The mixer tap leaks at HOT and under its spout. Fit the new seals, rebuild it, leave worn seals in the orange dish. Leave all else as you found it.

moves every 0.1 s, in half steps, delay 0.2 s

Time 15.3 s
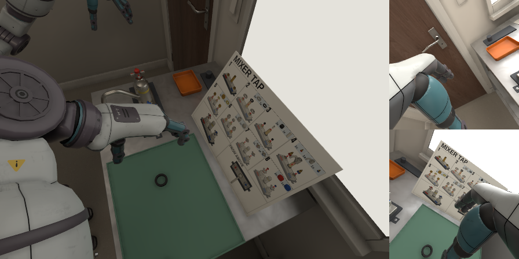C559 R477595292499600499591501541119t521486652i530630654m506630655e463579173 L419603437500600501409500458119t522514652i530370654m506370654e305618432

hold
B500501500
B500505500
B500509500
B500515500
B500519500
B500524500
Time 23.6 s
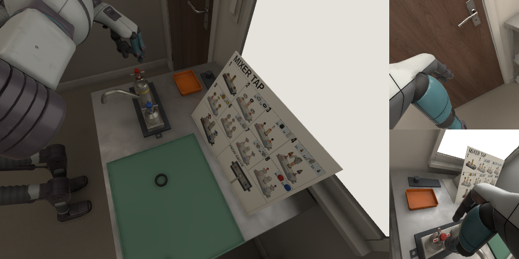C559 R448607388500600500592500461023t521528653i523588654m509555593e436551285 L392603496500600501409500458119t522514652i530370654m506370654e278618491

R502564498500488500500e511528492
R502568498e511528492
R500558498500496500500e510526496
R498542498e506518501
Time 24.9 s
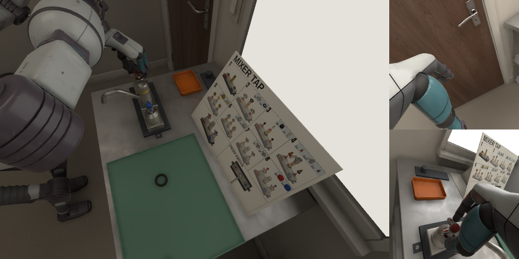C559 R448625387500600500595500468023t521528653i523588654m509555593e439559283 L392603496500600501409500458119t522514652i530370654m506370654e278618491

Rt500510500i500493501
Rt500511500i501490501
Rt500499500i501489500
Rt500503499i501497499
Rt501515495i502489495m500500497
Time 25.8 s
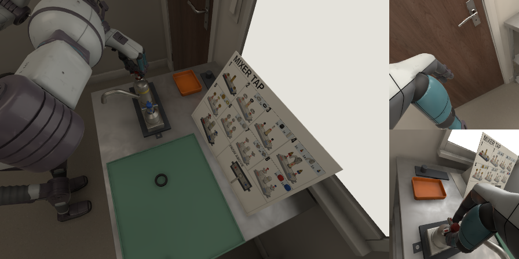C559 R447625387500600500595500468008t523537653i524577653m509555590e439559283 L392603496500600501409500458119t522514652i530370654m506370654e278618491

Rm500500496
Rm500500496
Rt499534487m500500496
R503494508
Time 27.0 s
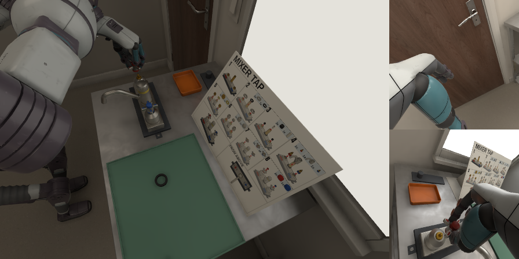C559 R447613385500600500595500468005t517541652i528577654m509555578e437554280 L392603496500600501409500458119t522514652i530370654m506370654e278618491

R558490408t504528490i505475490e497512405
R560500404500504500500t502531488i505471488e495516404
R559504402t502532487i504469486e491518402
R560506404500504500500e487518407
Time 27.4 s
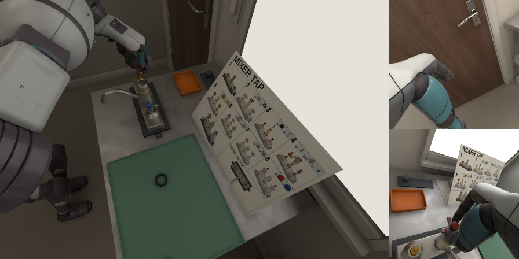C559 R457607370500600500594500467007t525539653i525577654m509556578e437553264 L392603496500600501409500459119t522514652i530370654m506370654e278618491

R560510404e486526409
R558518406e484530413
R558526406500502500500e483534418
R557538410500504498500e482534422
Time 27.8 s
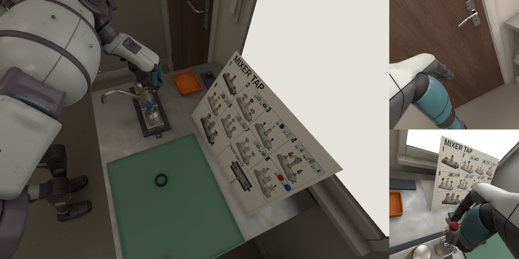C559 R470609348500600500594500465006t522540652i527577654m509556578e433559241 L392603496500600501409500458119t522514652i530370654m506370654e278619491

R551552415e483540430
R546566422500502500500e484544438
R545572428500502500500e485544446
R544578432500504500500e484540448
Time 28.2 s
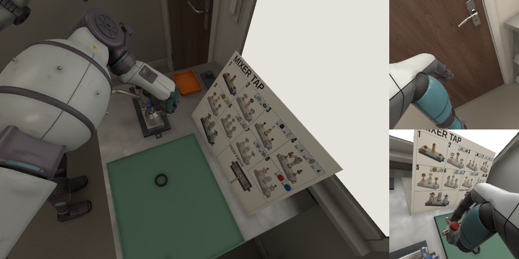C559 R481618330500600500593500463006t522540652i527577654m509556578e430567226 L392603496500600501409500459119t522514652i530370654m506370654e278619491

R539584437500504498500e485540454
R531586451e488538463
R519582469
R510566484t504530488
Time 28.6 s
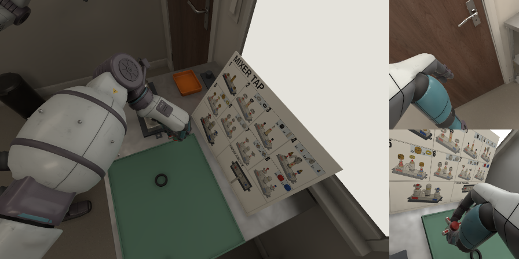C559 R490635317500600500592500461006t522540652i527577654m509556578e427575217 L392603496500600501409500459119t522514652i530370654m506370654e278619491

R503546495
R500524500
hold
hold
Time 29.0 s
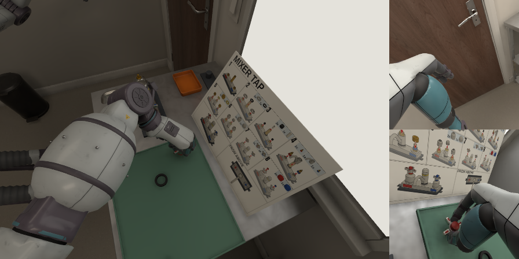C559 R492646314500600500592500461005t520540652i527577654m509556578e427579216 L392603496500600501409500458119t522514652i530370654m506370654e279619491

R500504500
hold
Rt506523492i501476490
Rt502508498i500492497
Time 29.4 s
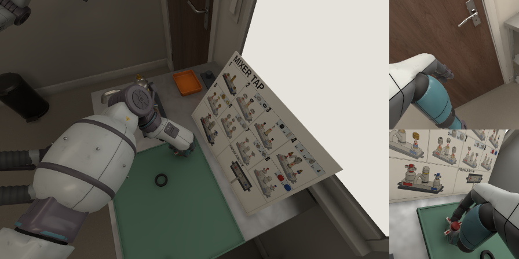C559 R492647314501600500592500461005t519540652i527577654m509556578e427580216 L392603496500600501409500458119t522514652i530370654m506370654e279619491

R500502500t500499500i500501500
R500500500
R500498500
R500490500t501500500i500501500
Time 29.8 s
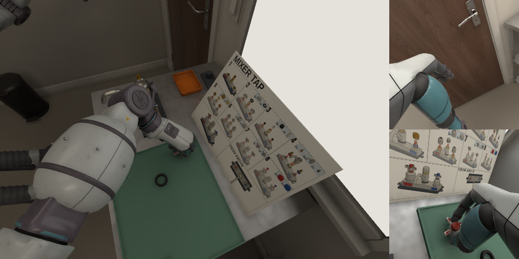C559 R492647314501600500592500461007t519539652i527578654m509556578e427580216 L392603496500600501409500458119t522514652i530370654m506370654e279619491

R500478500t500498500i500502500
R500460500t501491500i498507500m500499504e496480499
R500448500t502489500i497510500m500500507
R500454502t502492500i496507500m500500507
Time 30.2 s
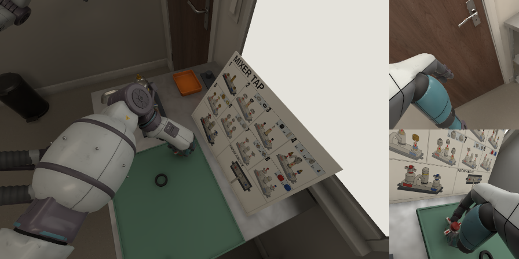C559 R492645314500600500592500461010t519537652i527580654m509556578e427580216 L392603496500600501409500458119t522514652i530370654m506370654e279619491

R500472500i497502500m500500508
R500488500t500500501m500500507
Rt500500501m500499506
Rm500500502
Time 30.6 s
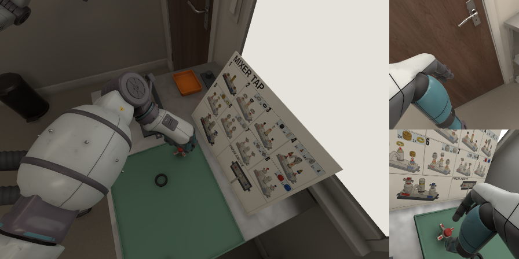C559 R492636314500600500592500461024t521527652i523588654m509555588e427576216 L392603496500600501409500458119t522514652i530370654m506370654e279619491

Rm500500501
Rm500500501
Rt500499500i500502501m500500502
Rt500491501i501513502m499500513
Rt500476502i503525502m498518542
Rt501468500i508533499m497552556
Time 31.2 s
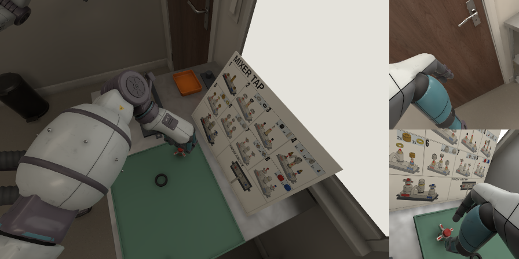C559 R492636314500600500592500461025t521527653i523590655m509554594e427576216 L392603496500600501409500458119t522514652i530370654m506370654e279619491

Rt501470497i507528497m501569544
Rt500481497i508516497m502549518
Rm503527502
Rm501512499
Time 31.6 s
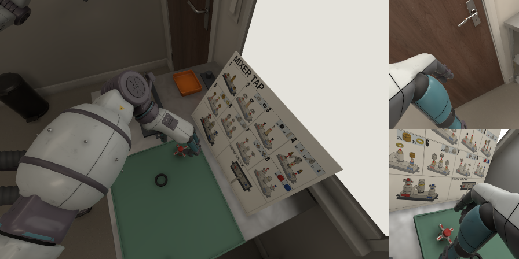C559 R492636314500600500592500461107t522492653i530627654m507612655e427576216 L392603496500600501409500458119t522514652i530370654m506370654e279619491

hold
hold
R498488502500504500500t500508501i500497501m500495500
R493476509500510500500t500511501i500493501m500491500
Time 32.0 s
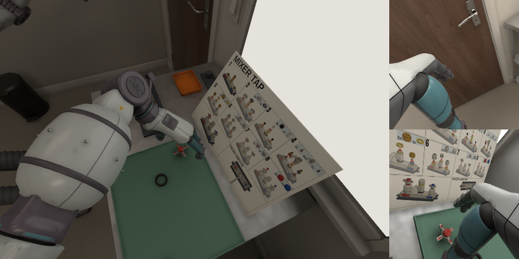C559 R492636314500600500592500461119t521486652i534630654m509629655e427576216 L392603496500600501409500458119t522514652i530370654m506370654e279619491

R487454520500520500500t500512501i500490501m500489500
R479440532500530500500t500511500i500490500m500489500e520464551
R474428541500536500500t500511500i500491500m500489500e522452565
R469428547498540502500t500511500i500490500m500489500e524450575
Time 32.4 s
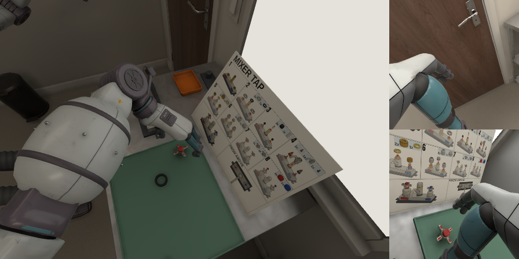C559 R490630316500600501588500452101t521499653i534620655m509619654e429572221 L392603496500600501409500458119t522514652i530370654m506370654e278619491

R466436552498542502500t500511500i500490500m500490500e525458583
R463446558498540502500t500511500i500490500m500490500e520448590
R458460565498540500500t500510500i500490500m500489500e513436593
R452470570498542500500t500509500i500489500m500489500e507432596
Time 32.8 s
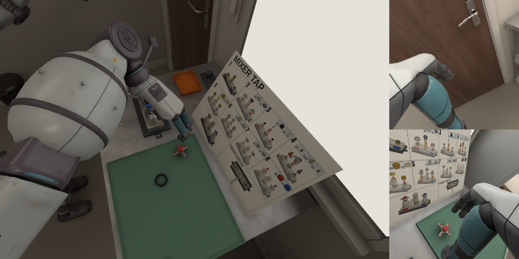C559 R484616326500600501571500430073t521513653i534608655m509606654e433563236 L392603496500600501409500458119t522514652i530370654m506370654e278619491

R449478575498542502500t500501500i500489500m500495500e500428603
R449482577500542502500t500501500i500495500m500496500e492426606
R449484577500542502500t500502500i500497500e486428607
R447486577500540502500e484438606
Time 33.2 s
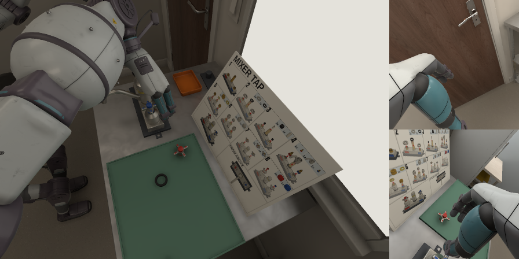C559 R475611338500600501552500414053t521521653i534596655m509595654e434552251 L392603496500600501409500458119t522514652i530370654m506370654e278618491

R447488577498540502500t501505499i500496499m500497499e482448604
R449490575500540502500t500501500i500499500m500499500e481458600
R457498563500536500500e486476581
R467504550500530500500i500501500e491488562
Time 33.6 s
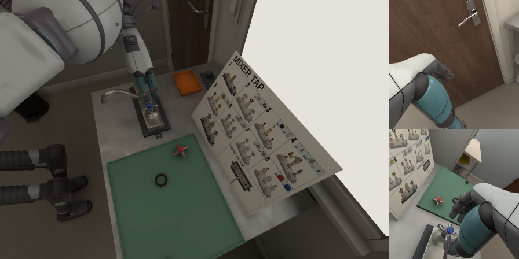C559 R465608353500600501525500403048t521523653i534592655m509592654e431539272 L392603496500600501409500458119t522514652i530370654m506370654e278618491

R479514532500522502500e493492544
R487520522500514502500e491490534
R490538514e492492526
R492554513e499504520
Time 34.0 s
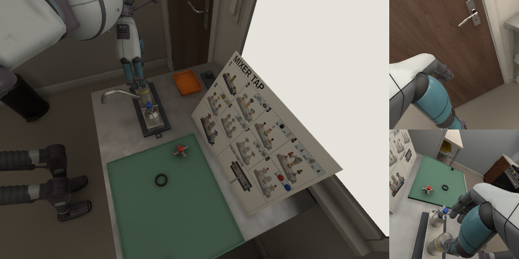C559 R458609364501600500503500400048t521523653i534592655m509592654e428535286 L392603496500600501409500458119t522514652i530370654m506370654e278618491

R495554507e506512511
R500538502
R500518500
R500506500
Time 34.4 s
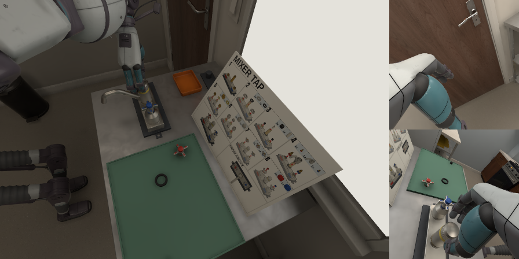C559 R456619367500600500501500400048t521523653i534592654m509592654e428536290 L392603496500600501409500458119t522514652i530370654m506370654e278618491

hold
hold
hold
R500498500t500504500i500497500m500497500
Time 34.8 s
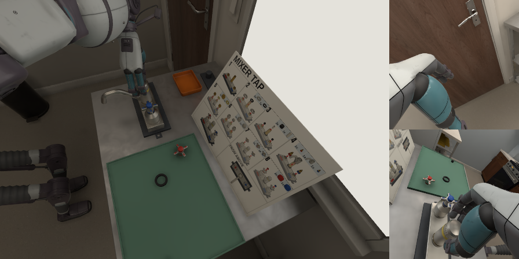C559 R456621367500600500501500400048t521523653i534592654m509592654e429537290 L392603496500600501409500458119t522514652i530370654m506370654e278618491

R502496498t500508500i500493500m500493500
Rt500510500i500490500m500490500
R500498500500496500500t500503500i500497500m500497500
R500500500500470500500t501508498i499499499m500498499
R500500500500440500500t502521494i499494497m500493496
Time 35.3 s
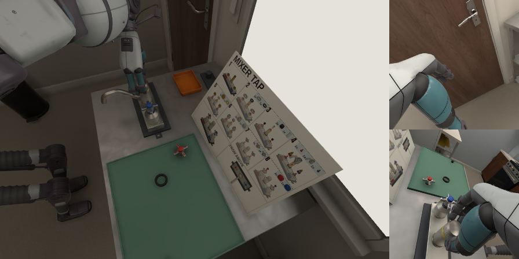C559 R456620367500600500501500400034t521529654i534584655m509585655e428537290 L392603496500600501409500458119t522514652i530370654m506370654e278618491

R500500498500410500500t503532489i498486496m499486494e494484450
R500498498500392500500t502532489i499486496m499486494
R499498496502382498500t501532489i498485496m500484494e511516401
R499498496502380498500e527552376
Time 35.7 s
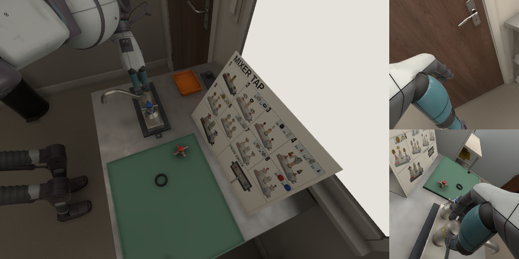C559 R456620367499600500536500407031t523533652i533584653m508584653e428535285 L392603496500600501409500458119t522514652i530370654m506370654e278619491

R501498496502380500500e535588363
R502498498502380500500e526594358
R502498498502382500500
R502498498502386498500e494562373
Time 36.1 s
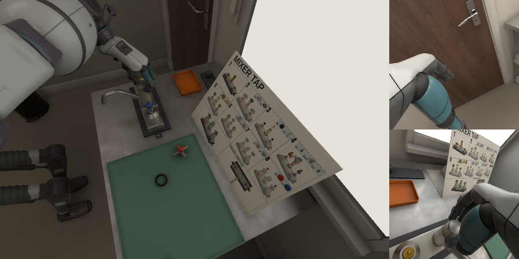C559 R456620367499600499593501464030t523533653i533583653m509584653e432544264 L392603496500600501409500459119t522514652i530370654m506370654e278618491

R504498497504394499500e487552389
R504498497504402499500
R504498497504408499500
R504498497504414499500e492544447
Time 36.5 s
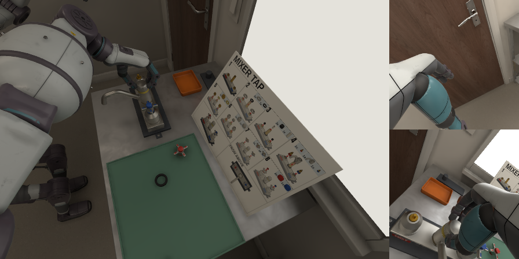C559 R456620367500600498587501548030t523533653i533583653m509584653e432559237 L392603496500600501409500459119t522514652i530370654m506370654e278618491

R504498499502418502500
R506496499502422502500
R506498501502422502500t499532489m499485495
R504498501502422502500e513540508
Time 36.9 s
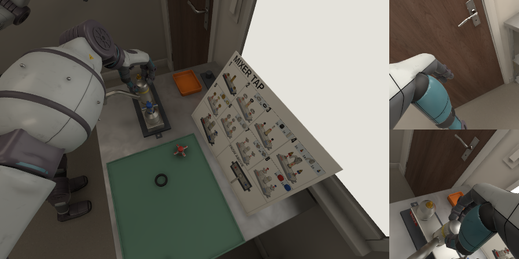C559 R456620366500600498551501586030t523533653i533583654m509584653e431565230 L392603496500600501409500459119t522514652i530370654m506370654e278618491

R504498501502422502500
R504498501500418500500
R504498501500414500500e529538554
R505498503500408502500
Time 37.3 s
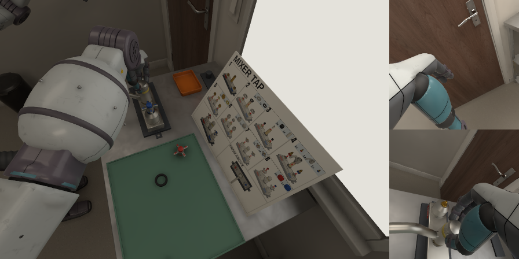C559 R456620366500600499499501600030t522533653i533583654m508584654e434574231 L392603496500600501409500459119t522514652i530370654m506370654e278619491

R505498503498398502500e533526592
R503498504498410500500
R503498506498448500500
R501498504498482500500
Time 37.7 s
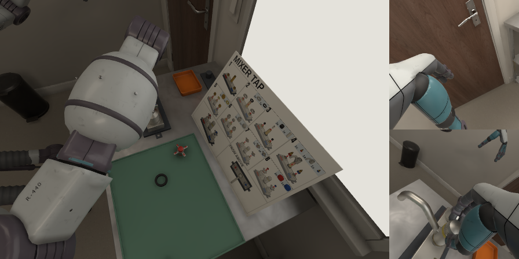C559 R456620366501600500439500579030t522534653i533583654m508584654e440581244 L392603496500600501409500458119t522514652i530370654m506370654e278618491

hold
hold
R501498504500502500500t499526492i499488497m500487495
R501498504500506500500t499510498i500495499m500495499
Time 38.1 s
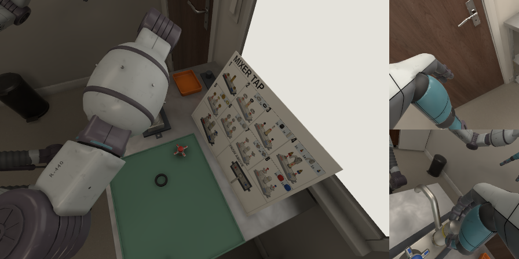C559 R456620366501600500422501563030t522533653i533583654m508584654e442582251 L392603495500600501409500459119t522514652i530370654m506370654e278619491

R501498504500524500500t500499500i500501500m500501500e495492481
R503500504500544500500 Le498498500
R502500502500570500500i499501500m500501500
R500496500502590500500t500501500i499501500m500501500
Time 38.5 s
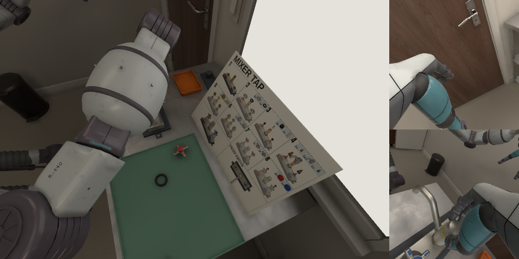C559 R456620366501600500426501568032t522531653i534584654m509584654e441582249 L392603496500600501409500458119t522514652i530370654m506370654e279619491

R497500496502596502500t500499500i500502500m500503500e467468420
R498498498504590499500i500503500
R500498500504584499500t501499499
R498500502504580499500t500498500e476460465
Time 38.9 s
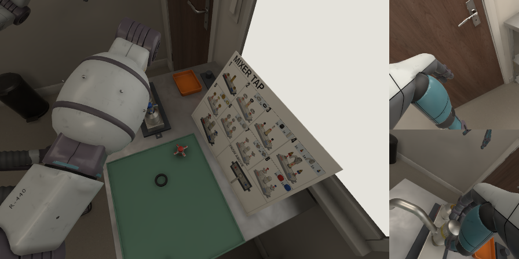C559 R456620366500600498474502597036t522530653i533587654m508586654e436577236 L392603496500600501409500459119t522514652i530370654m506370654e278618491

R500500500502578500500t500498500
R498500500502576500500i500499500
R498500500502578498500i500498500e502492510
R498500500500582498500i500499500e516520528
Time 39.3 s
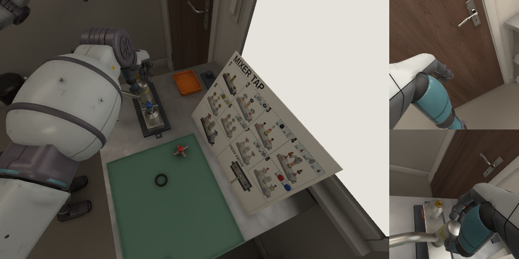C559 R456620367499600499537501593040t522527653i533589654m508588654e431566229 L392603496500600501409500458119t522514652i530370654m506370654e278618491

R500502502500586500500m500501500
R502502502500592500500i500501500
R500500502498598498500
R498500502498606498500
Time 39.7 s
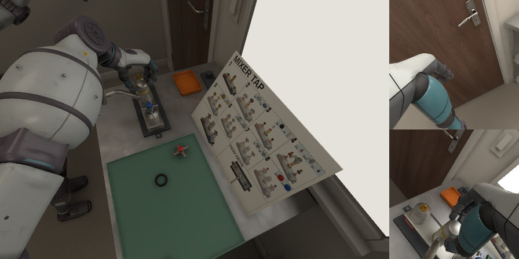C559 R456620366498600500577501564040t522527653i533587654m508588654e434569233 L392603496500600501409500458119t522514652i530370654m506370654e278618491

R500500502498614498500m501500500e519458619
R500502502496620499500
R500500502496620501500e502444629
R498502502496620501500e485422624
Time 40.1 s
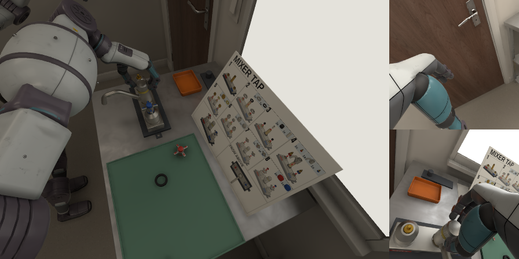C559 R456620367499600502599502486041t522527653i533588654m509589654e438560257 L392603496500600501409500458119t522514652i530370654m506370654e278618491

R500498500494620501500e468404620
R498498500494620501500e465418613
R500498500496620501500e463430599
R502498500496590501500e470452569
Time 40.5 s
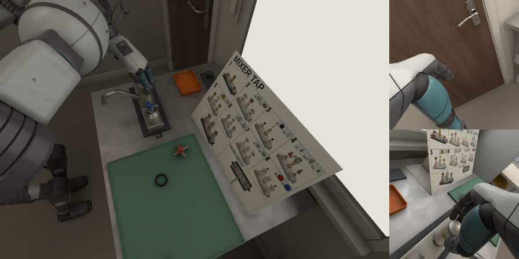C559 R456620367499600502565502424041t522527653i533588654m509589654e435549274 L392603496500600501409500458119t522514652i530370654m506370654e278618491

R502496500498546500500
hold
hold
hold
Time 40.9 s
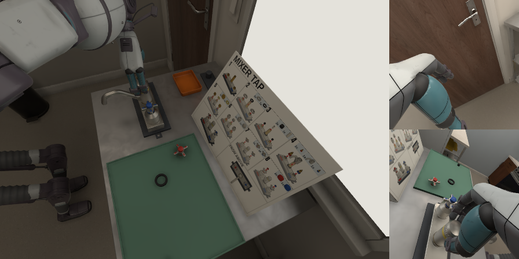C559 R456620367501600501509501400041t522527653i533588654m509589654e430539288 L392603496500600501409500458119t522514652i530370654m506370654e278618491

hold
hold
R500502502
hold
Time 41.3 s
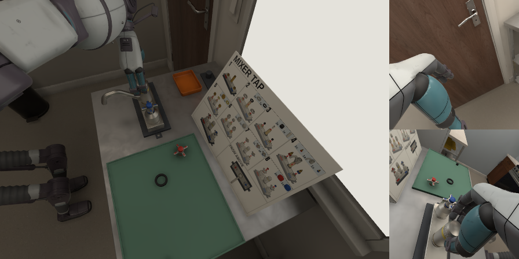C559 R456620367500600501508501400041t522527653i533588654m509589654e430539288 L392603496500600501409500458119t522514652i530370654m506370654e278618491

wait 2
Rt500501500m500498500
R500500500500496500500t500505500i500497500m500495500
R500500500500488500500t500508500i500493500
R500500500500474500500t499504500i500492500m500495500
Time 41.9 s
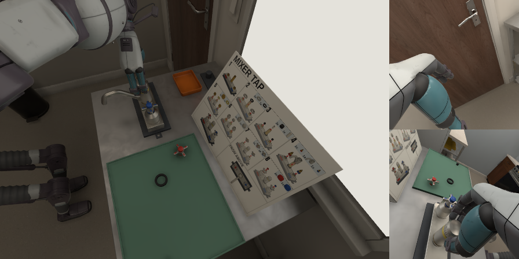C559 R456620367500600501508501400041t522527653i533588654m509588654e430539288 L392603496500600501409500458119t522514652i530370654m506370654e278618491

R500500500500440500500t499498500i500501501m500501500e495486470
R500500500500404500500t500506499i500500499m499497499
R498500500500384500500t501515497i499496499m499493498e496486420
R498500498500380498500t502521495i499492498m499489497e506514398
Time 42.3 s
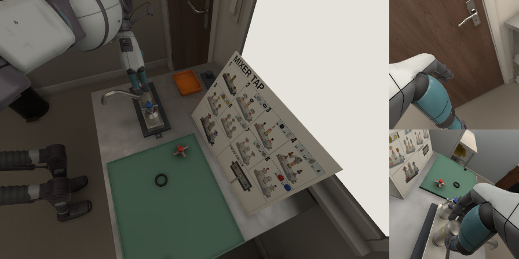C559 R456620367500600500537501407035t521530653i533585655m509586655e430537283 L392603496500600501409500459119t522514652i530370654m506370654e278618491

R498498498502380498500i499492498e523558377
R500500498502382500500t501520495i499490498m500488496e535602361
R504498497502382500500t500519495e524606359
R504498497504382499500
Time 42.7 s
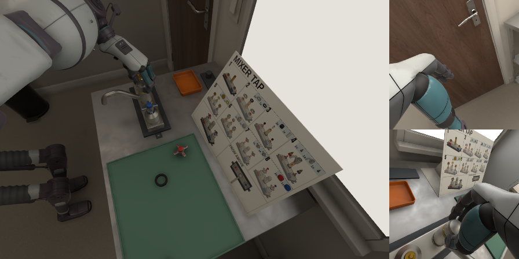C559 R456620367499600499594500465031t523533653i533584654m508585655e433547261 L392603496500600501409500459119t522514652i530370654m506370654e278618491

R502498498504388499500e491566378
R502498498504396499500
R502498500504404499500e486544421
R504498499504412501500
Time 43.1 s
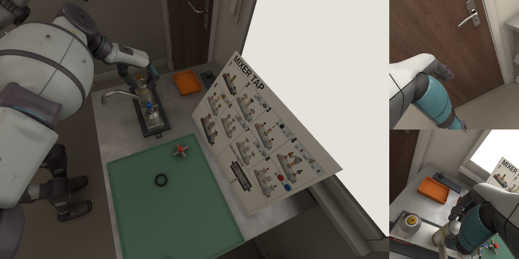C559 R456620367500600498590501543031t523532653i533583654m509584655e433561238 L392603496500600501409500459119t522514652i530370654m506370654e278618491

R504498499502416502500
R504498499502420502500
R504498499502420502500e504536489
R504498501502420502500t499521494m500490496
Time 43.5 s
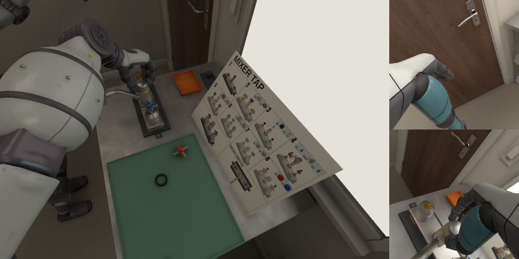C559 R456620367500600498554501584031t523532653i533583654m509583654e432567230 L392603496500600501409500459119t522514652i530370654m506370654e278618491

R504498501502420502500
R504498501500418502500
R504498501500416502500e526536551
R502498502500408502500
